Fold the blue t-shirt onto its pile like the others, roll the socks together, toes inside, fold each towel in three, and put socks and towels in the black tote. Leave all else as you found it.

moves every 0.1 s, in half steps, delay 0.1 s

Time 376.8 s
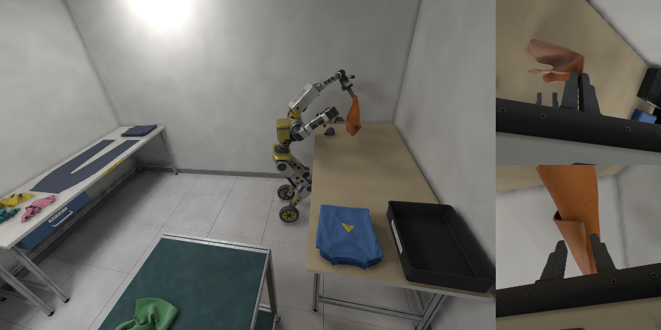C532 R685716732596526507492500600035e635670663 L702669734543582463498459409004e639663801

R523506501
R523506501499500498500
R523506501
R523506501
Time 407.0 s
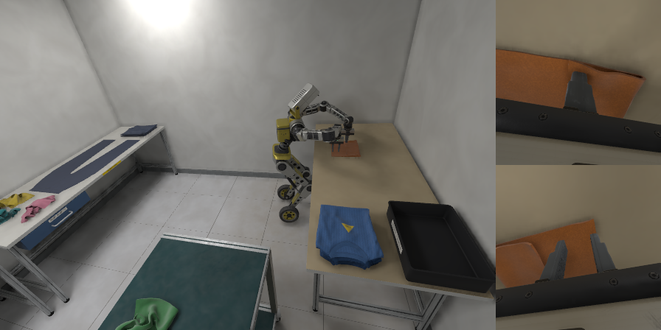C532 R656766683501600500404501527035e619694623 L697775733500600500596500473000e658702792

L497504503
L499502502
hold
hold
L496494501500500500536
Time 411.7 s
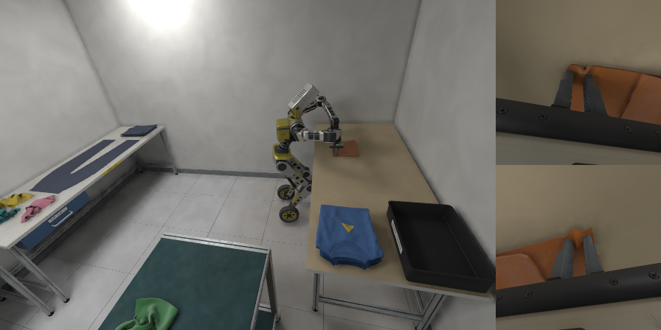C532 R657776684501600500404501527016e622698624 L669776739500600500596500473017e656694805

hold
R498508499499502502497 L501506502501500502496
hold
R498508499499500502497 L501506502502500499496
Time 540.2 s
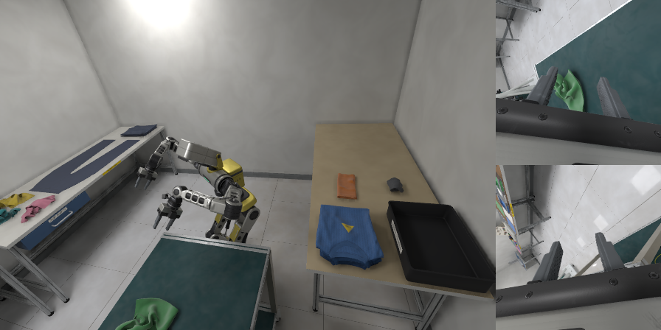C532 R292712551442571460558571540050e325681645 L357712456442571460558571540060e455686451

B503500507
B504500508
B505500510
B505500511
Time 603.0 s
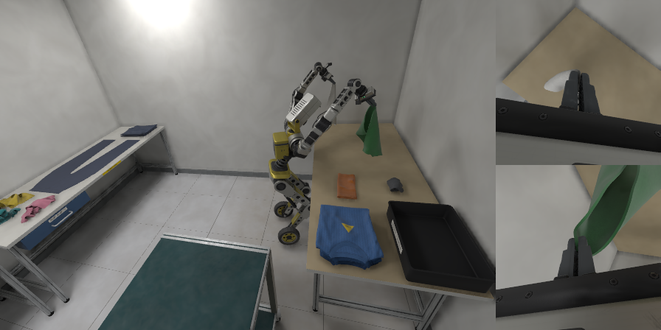C532 R684643606569572505437557553002e597652584 L674643759568572511516500401004e592662771

B531498437
B527498445
B522499454
R499498502 L496498501 B517499465
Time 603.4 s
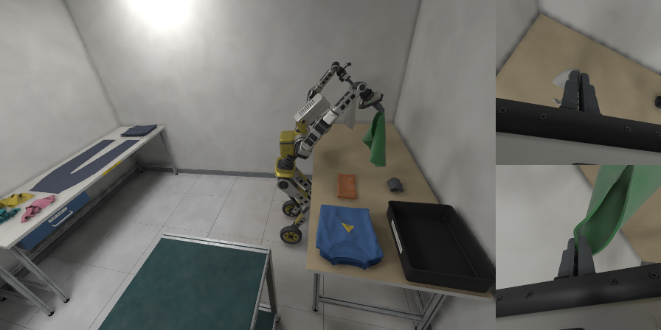C532 R684643582569572492448557563002e594652576 L701644734569572498497500400004e625662760

L497498503 B512500476
B506500487
R501498502 L497500505
R499498502
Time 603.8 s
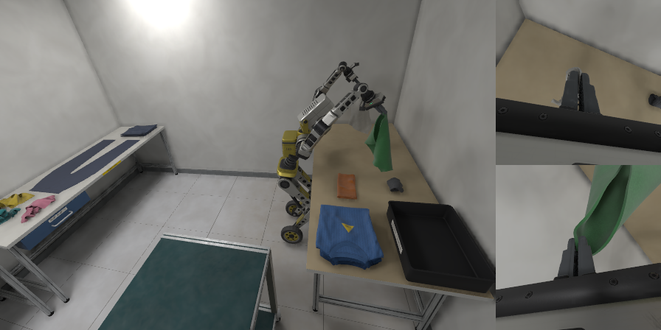C532 R683643574568572488452557567002e592652573 L709643725569572494491500400004e637662754

L498498501
hold
hold
hold
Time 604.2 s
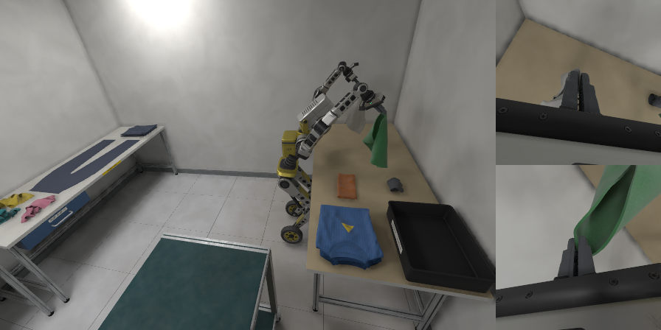C532 R682643574568572488452557567002e592652573 L709643726569572494491500400004e637662755

hold
R500500500
hold
hold
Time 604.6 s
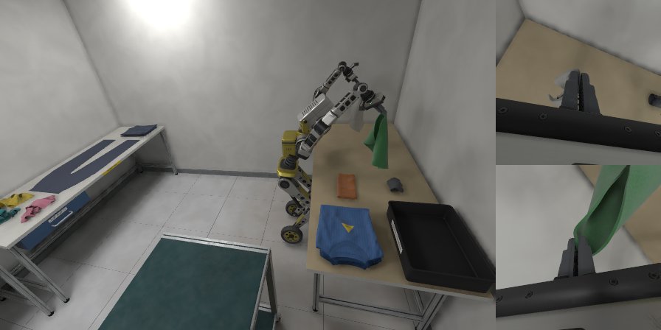C532 R682643574568572488452557567002e592652573 L709643725569572494491500400004e637662755

hold
hold
hold
hold
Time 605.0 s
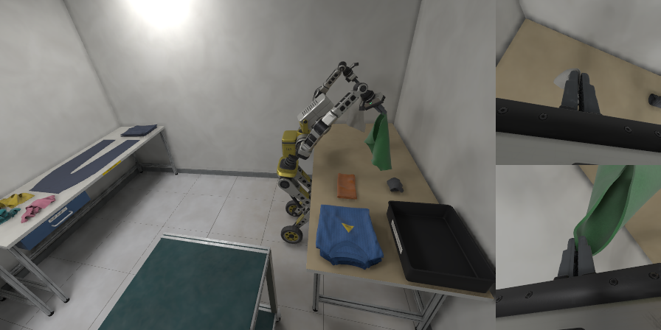C532 R682643574568572488452557567002e592652573 L709643725569572494491500400004e637662755

hold
hold
hold
hold
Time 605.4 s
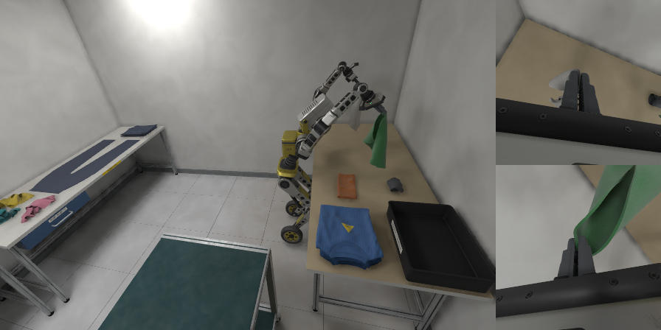C532 R682643574568572488452557567002e592652573 L709643725569572494491500400004e637662755

hold
hold
hold
hold
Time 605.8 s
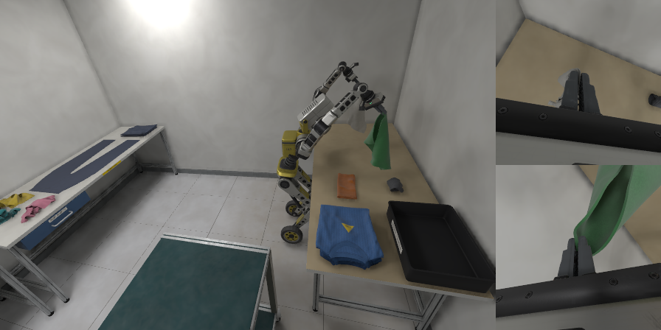C532 R682643574568572488452557567002e592652573 L709643725569572494491500400004e637662755

hold
hold
hold
hold
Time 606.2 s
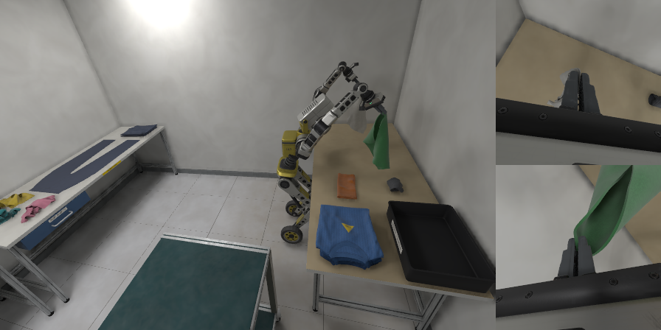C532 R682643574568572488452557567002e592652573 L709643725569572494491500400004e637662755

hold
hold
hold
hold
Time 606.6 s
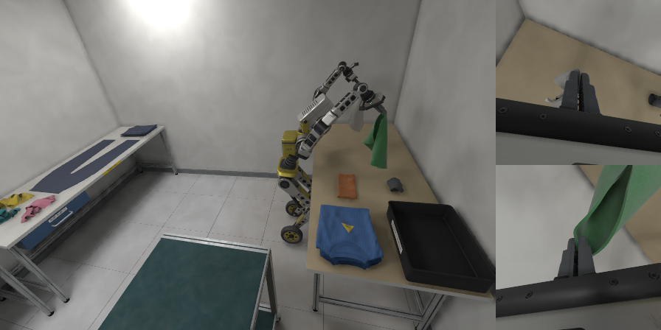C532 R682643574568572488452557567002e592652573 L709643725569572494491500400004e637662755

hold
hold
hold
hold
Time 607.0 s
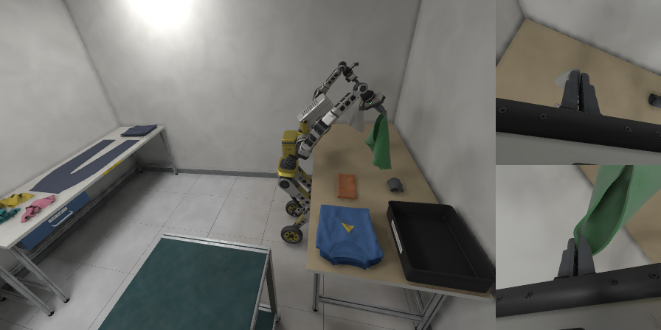C532 R682643574568572488452557567002e592652573 L709643725569572494491500400004e637662755

hold
hold
hold
hold
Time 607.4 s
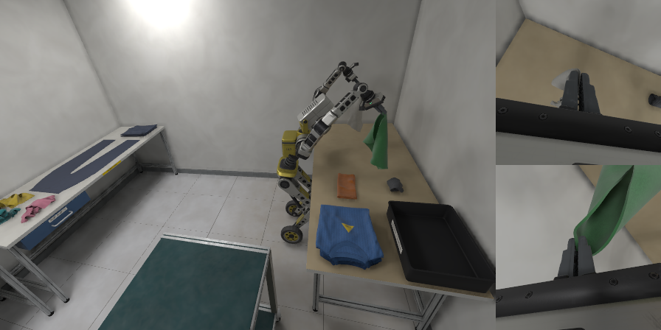C532 R682643574568572488452557567002e592652573 L709643725569572494491500400004e637662755

hold
hold
hold
hold
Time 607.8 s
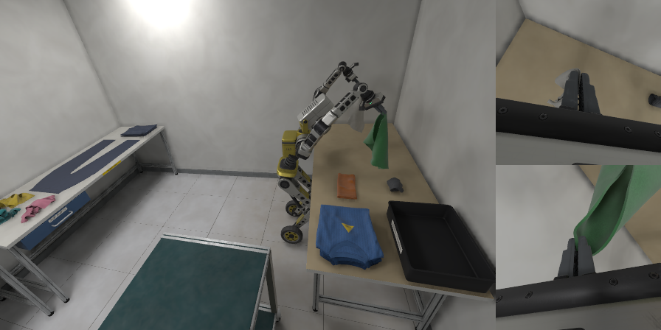C532 R682643574568572488452557567002e592652573 L709643725569572494491500400004e637662755

hold
hold
hold
hold
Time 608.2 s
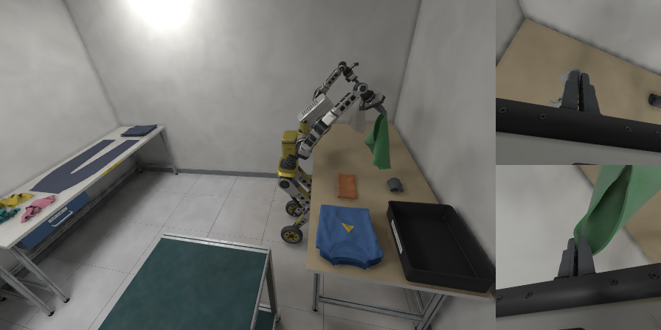C532 R682643574568572488452557567002e592652573 L709643725569572494491500400004e637662755

hold
hold
hold
hold
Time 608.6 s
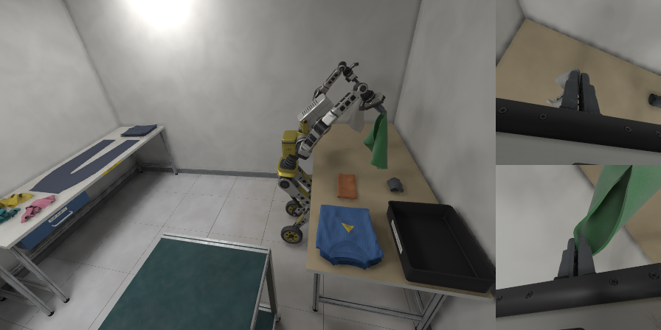C532 R682643574568572488452557567002e592652573 L709643725569572494491500400004e637662755

hold
hold
hold
hold
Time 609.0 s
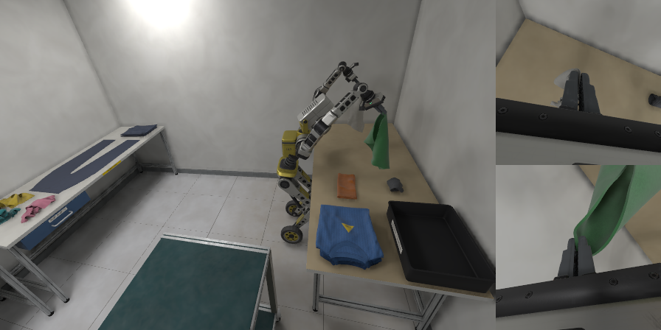C532 R682643574568572488452557567002e592652573 L709643725569572494491500400004e637662755

hold
hold
hold
hold
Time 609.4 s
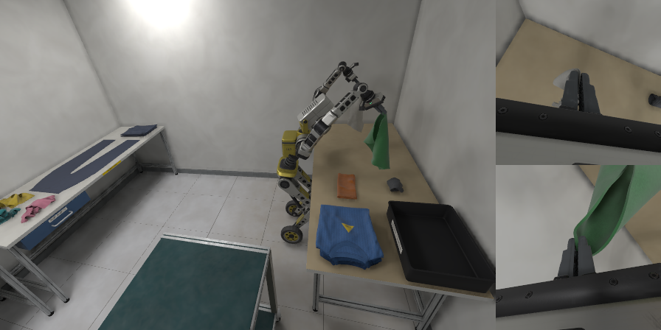C532 R682643574568572488452557567002e592652573 L709643725569572494491500400004e637662755

hold
hold
hold
hold
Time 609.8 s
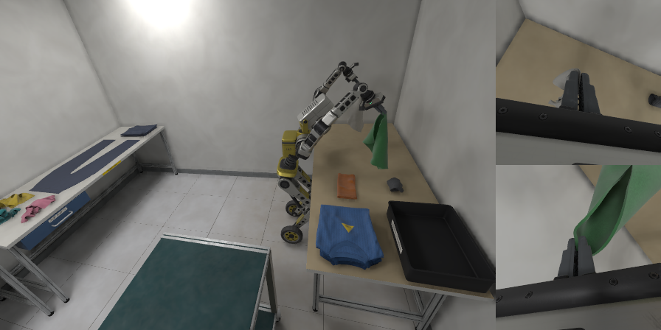C532 R682643574568572488452557567002e592652573 L709643725569572494491500400004e637662755

hold
hold
hold
hold
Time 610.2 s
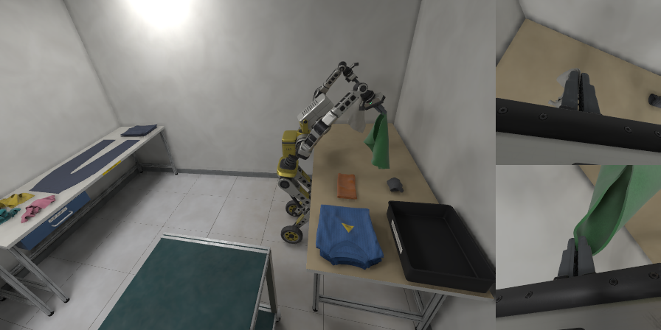C532 R682643574568572488452557567002e592652573 L709643725569572494491500400004e637662755

hold
hold
hold
hold
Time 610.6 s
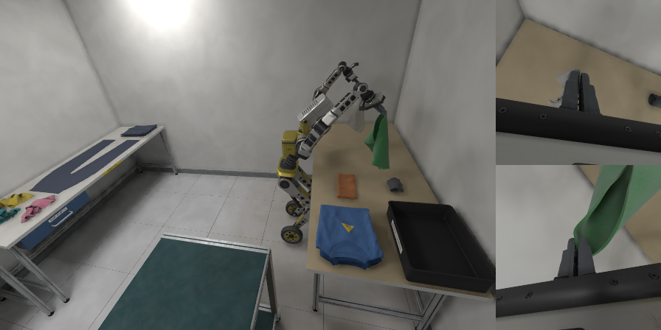C532 R682643574568572488452557567002e592652573 L709643725569572494491500400004e637662755

hold
hold
hold
hold
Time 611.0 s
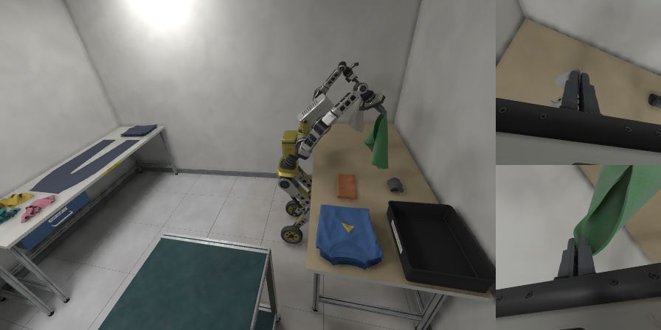C532 R682643574568572488452557567002e592652573 L709643725569572494491500400004e637662755

hold
hold
hold
hold
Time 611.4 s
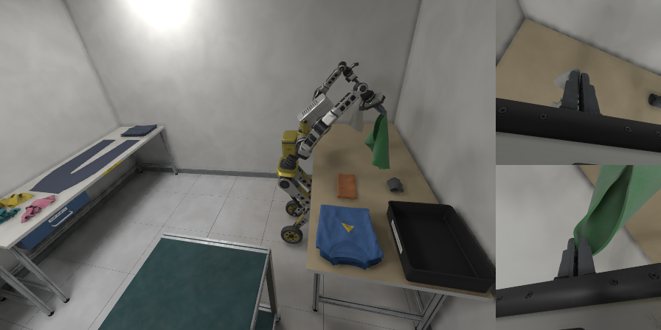C532 R682643574568572488452557567002e592652573 L709643725569572494491500400004e637662755

hold
hold
hold
hold
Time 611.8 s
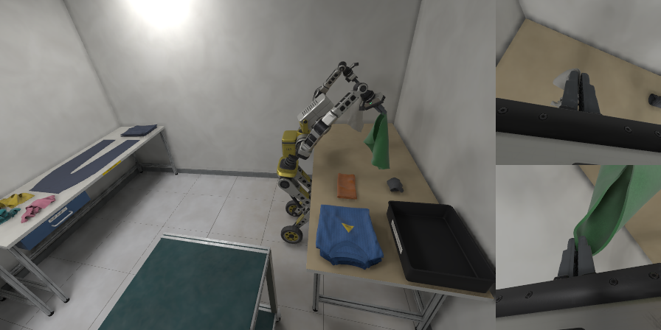C532 R682643574568572488452557567002e592652573 L709643725569572494491500400004e637662755

hold
hold
hold
hold
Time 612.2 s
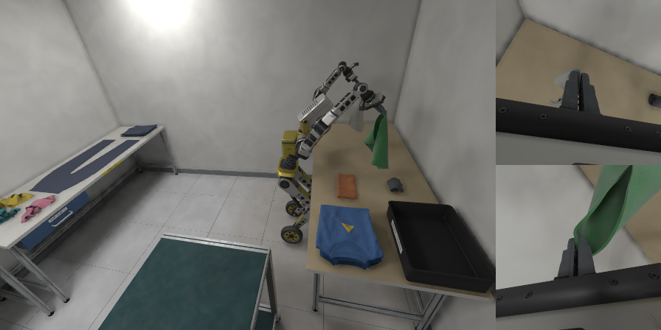C532 R682643574568572488452557567002e592652573 L709643725569572494491500400004e637662755

hold
hold
hold
hold
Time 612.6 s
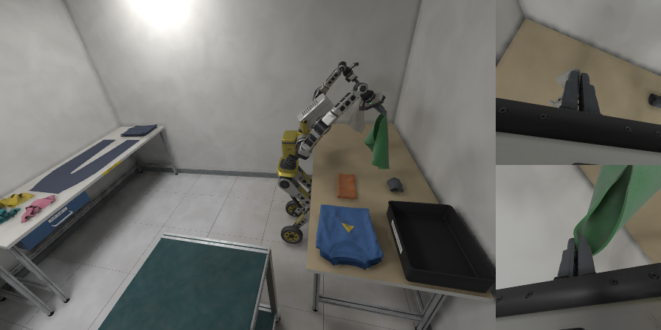C532 R682643574568572488452557567002e592652573 L709643725569572494491500400004e637662755

hold
hold
hold
hold
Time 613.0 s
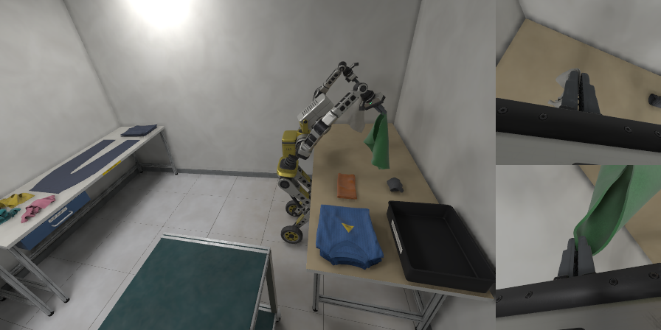C532 R682643574568572488452557567002e592652573 L709643725569572494491500400004e637662755

hold
hold
hold
hold
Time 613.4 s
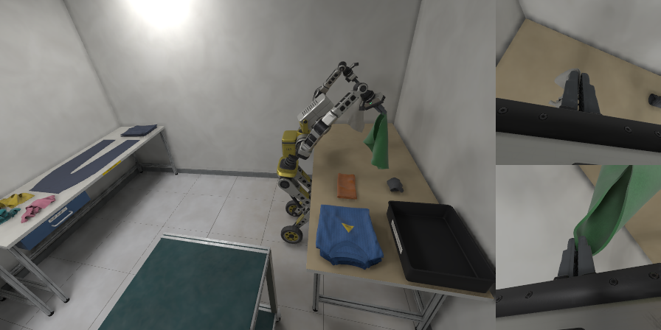C532 R682643574568572488452557567002e592652573 L709643725569572494491500400004e637662755

hold
hold
hold
hold
hold
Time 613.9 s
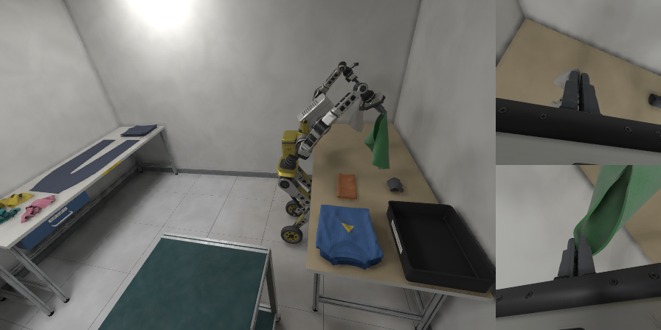C532 R682643574568572488452557567002e592652573 L709643725569572494491500400004e637662755

hold
hold
hold
hold
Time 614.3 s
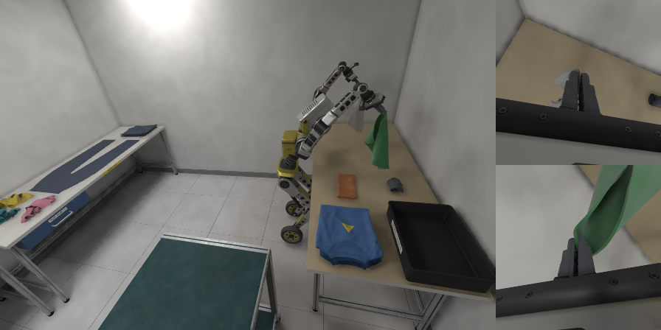C532 R682643574568572488452557567002e592652573 L709643725569572494491500400004e637662755

hold
hold
hold
hold
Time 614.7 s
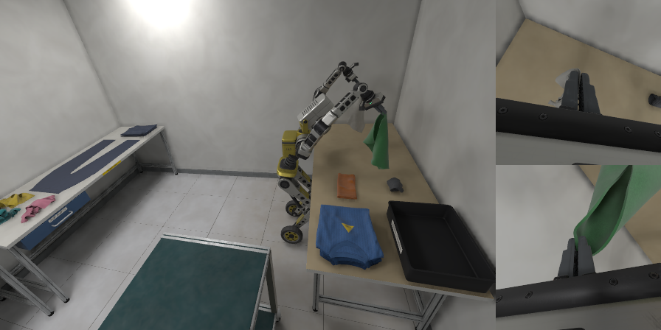C532 R682643574568572488452557567002e592652573 L709643725569572494491500400004e637662755

hold
L502502499
R501500504498498501500 L513512494
R503500510496496501500 L526522490
R504500513494494502500 L534528488500502500500
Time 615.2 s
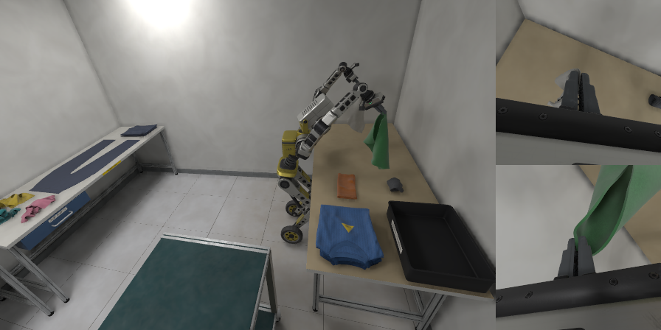C532 R682643575568572488451558565002e592652574 L711645725569572494491500400004e637662755

R502500512495494504500 L534528488
R502500512495494504500 L534528488
R504502511494494502500 L534528488
R504502511494496502500 L533530486
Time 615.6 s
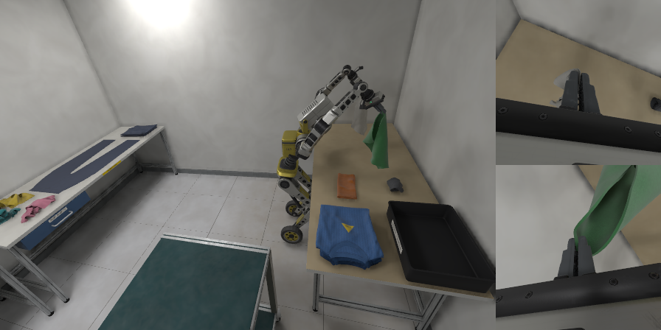C532 R683643578567573488447559561002e593652575 L718651722569572494491500400004e641665755

R502500512494494502500 L531530486500502500500
R503500516493492504500 L528534489
R503502518491490505500 L522540491499504498500
R506504519489490505500 L520542492
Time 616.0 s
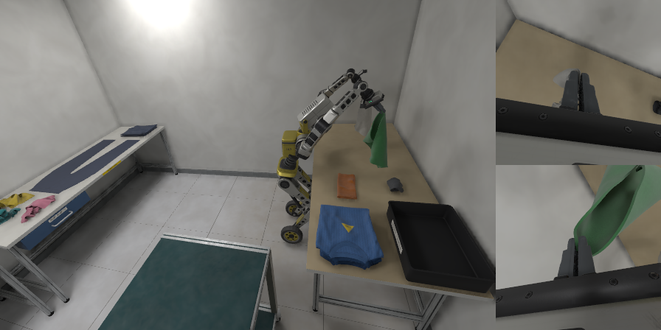C532 R684644580566574487443561555002e594651577 L725658719569572493490500401004e644667754

R504504520490490503500 L520542492500504500500
R504504520490490503500 L522542489
R503504518491490505500 L522544489
R504504520491490505500 L520544492500504500500
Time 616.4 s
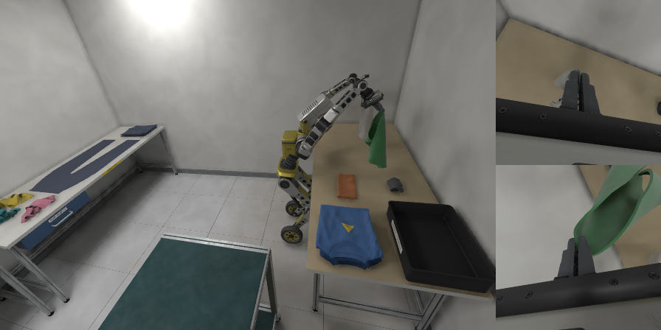C532 R685645585565575487437563546002e596651579 L729668717569572492488500401004e646672757

R504504520491490505500 L519544494
R505506522489488505500 L506548498
R505508522489488505500 L491556505499502502500e489524533
R505508522489488505500 L484560509499504502500
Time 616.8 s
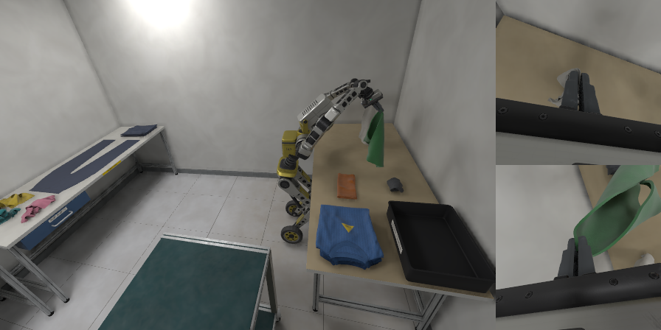C532 R686646589563576486431563536002e598650581 L732678717569572491486500401004e648677760

R505508524489488505500 L484560509501504502500
R505510524491488505500 L484562509501504504500
R505510522491486505500 L484560509
R505510522489486505500 L484558509501502502500
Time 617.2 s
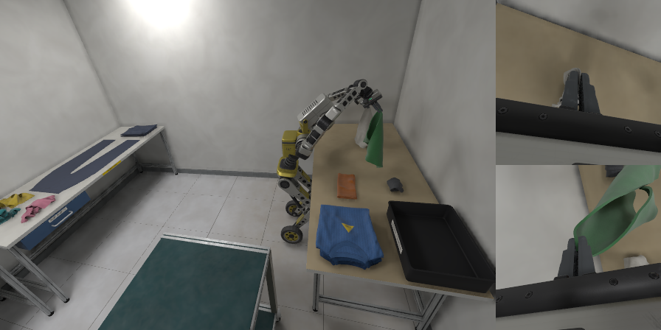C532 R687648594561578486426563525002e599650583 L728691719567573489484500401004e645683767

R505510522489488505500 L484560509501504502500
R504508520491490505500 L480558510499504504500
R503508518493490504500 L475554514499502504500
R503508516495490504500 L472552513501502504500
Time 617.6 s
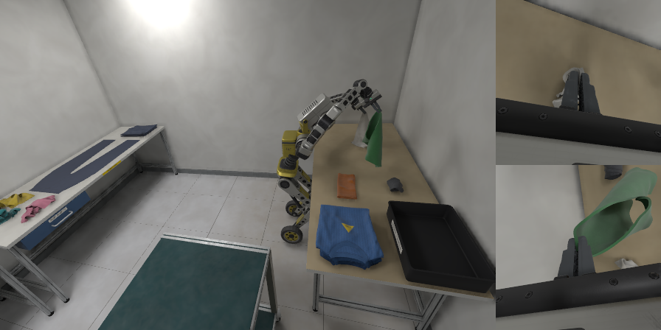C532 R688650598560579486422561514002e601650585 L724704721566575488482500402004e642691773

R503510516493492504500 L473554515502502506500
R505510515493492504500 L473554515
R505510515493490504500 L473552515501502504500
R502510514495490504500 L473552515501504504500
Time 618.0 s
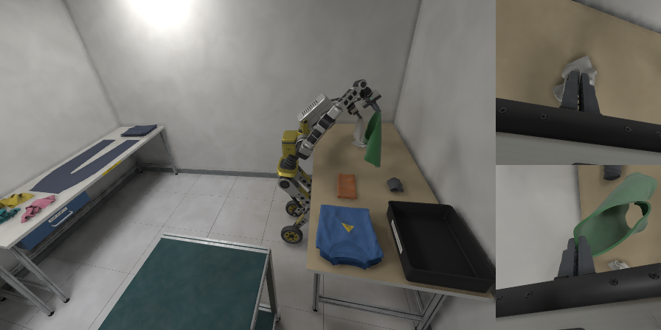C532 R688652602558580486420559506002e603650587 L718715724563576488482500402004e638698779

R502510514495492504500 L473554515501504504500
R503508516493492504500 L473554515501502504500
R503508516493492504500 L473552515500502506500
R502510514494492502500 L471550515500502506500
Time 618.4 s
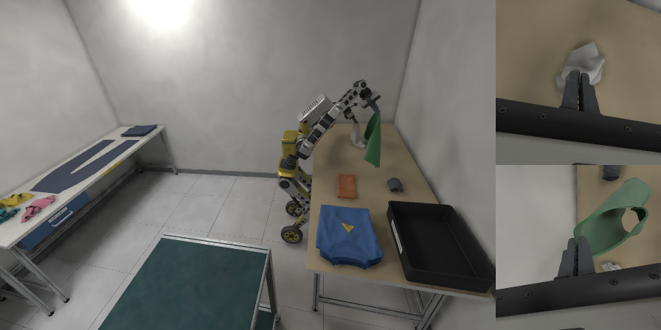C532 R689654605557581485418557498002e604651588 L712727727561578488480500402004e632705783

R504510511494492502500 L469548516502502506500
R504508511495492504500 L467546516502502506500
R502508512495492504500 L467546516502504506500
R502508512495494504500 L469546516502504506500
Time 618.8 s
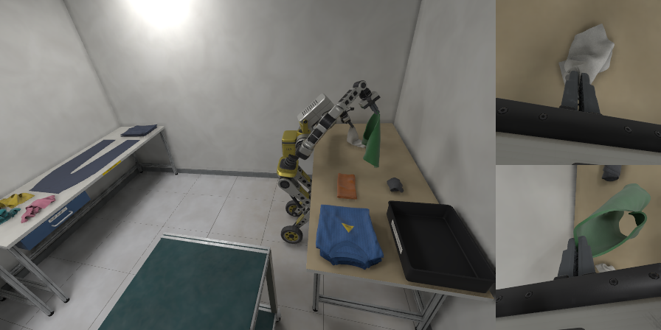C532 R690656608556582485417555492002e605651589 L706737730557581487479500402004e626711786

R501508510495494504500 L469546516502502506500
R504510511497492503500 L469546516502502506500e466536506
R504510511496492501500 L469546516502502506500e467536508
R504510511494494502500 L469544516502502506500
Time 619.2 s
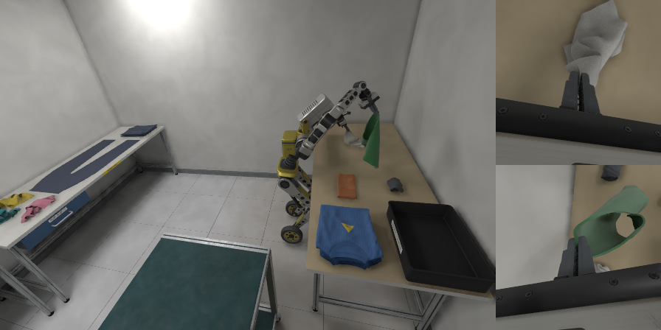C532 R690658610555582486417553486002e606651590 L699747734554583487477500403004e619718788

R502508512495494504500 L467546516502502506500
R501508510497494503500 L471538515502502506500
R502506506496496501500 L477532513500502506500
R501504504496496501500 L478528511502504506500
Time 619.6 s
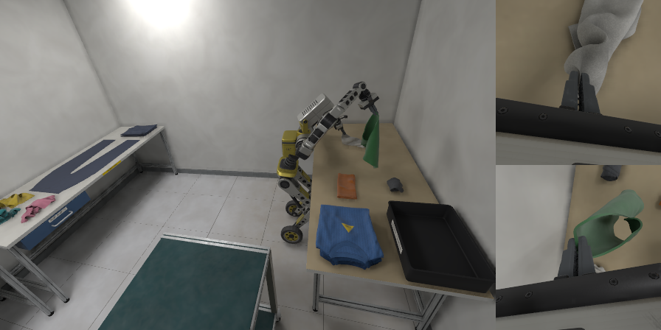C532 R691660612554583485416551481002e607651591 L693756737551585488476500403004e612724789

R502504506 L476526511502502506500
R500504508499496502500 L476526511502502506500
R500506508499496502500 L476526511502502506500
R502506506496496501500 L476528511502502506500
